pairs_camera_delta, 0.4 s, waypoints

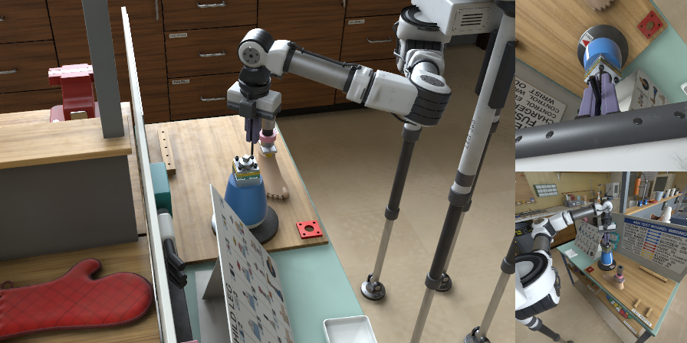R -11 -80 1392, -4 78 63, 91 28 -30, 4. Base. Camera 1865, 3 -79 -62

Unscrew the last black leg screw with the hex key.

position x=-1 y=+3 z=+2 rotation rx=-1.5 ry=+32.2 rz=+25.6 grip=-4 | base forward=+0 left=+0 turn_left=+0.0
